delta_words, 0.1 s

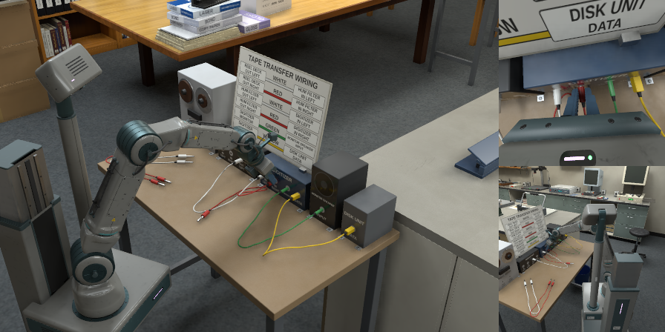R 63 1020 1565, 42 85 31, 58 1 -81, 12. Base. Camera 1086, 0 53 85, 100 1 0

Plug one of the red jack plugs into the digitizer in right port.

R right 7 away 5 tipright 1 close 12 B500500500
